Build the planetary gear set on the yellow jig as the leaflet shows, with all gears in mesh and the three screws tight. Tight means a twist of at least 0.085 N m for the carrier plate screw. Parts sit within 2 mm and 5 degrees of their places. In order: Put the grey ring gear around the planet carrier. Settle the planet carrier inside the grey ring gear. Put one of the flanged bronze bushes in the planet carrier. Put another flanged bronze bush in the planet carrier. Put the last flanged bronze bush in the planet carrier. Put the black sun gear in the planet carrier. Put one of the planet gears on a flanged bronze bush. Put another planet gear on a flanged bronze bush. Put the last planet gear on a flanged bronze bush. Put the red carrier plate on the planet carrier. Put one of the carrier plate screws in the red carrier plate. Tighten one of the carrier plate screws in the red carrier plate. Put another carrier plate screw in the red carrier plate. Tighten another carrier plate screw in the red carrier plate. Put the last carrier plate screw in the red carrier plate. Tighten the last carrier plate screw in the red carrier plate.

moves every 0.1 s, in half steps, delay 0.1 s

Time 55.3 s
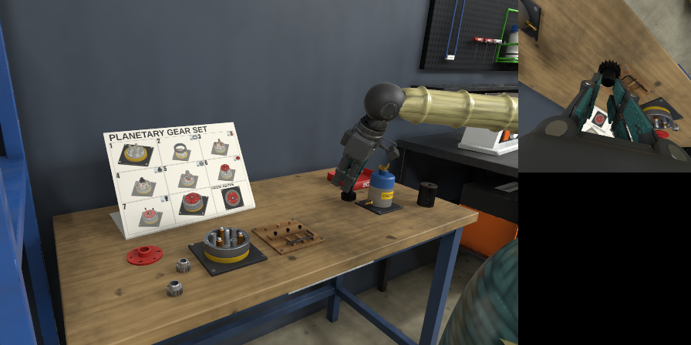C518 R548576465477592533446516417022e682531442

R382500462496464501500e409458530
R380500463494466503500e408464529
R380498463493468504500e405472528
R380502466491468506500e402484528
R379504470489468506500e403490527
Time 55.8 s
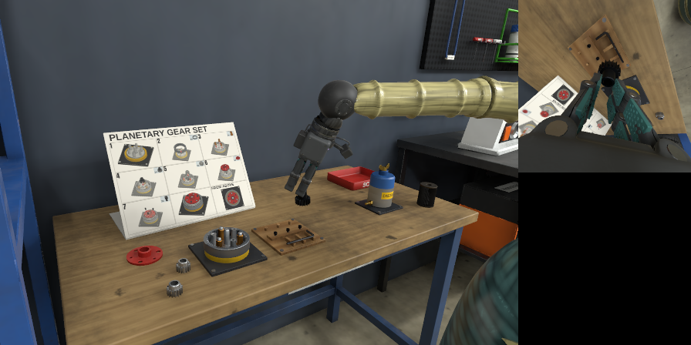C518 R519576456469593520471511405022e660523448

R379506470489470508500e402498526
R380512472490474510500e402508526
R387520473491476508500e406514524
R397528477493480507500e412520522
R420534483496484507500
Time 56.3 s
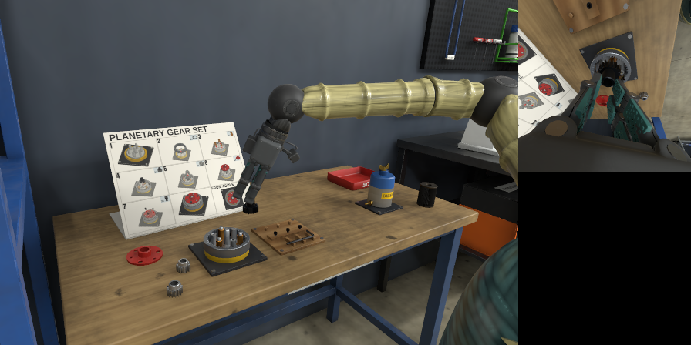C518 R485581447461592501498500400022e628523456

R445538489498490507500
R469532494499494504500
R486524497500496503500
R494516500
R500510500
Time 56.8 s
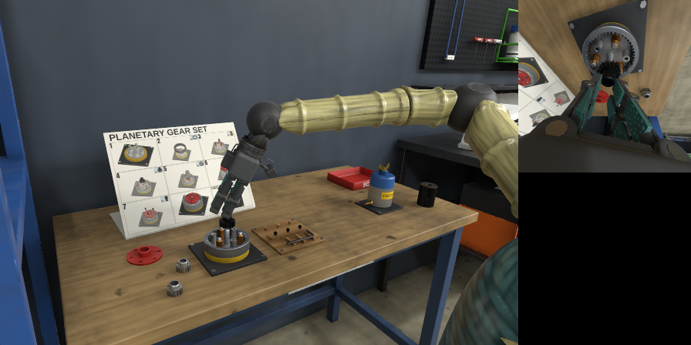C518 R476588446458591498504500400022e621527458

R500506500
hold
hold
hold
R501498499500498500500
hold
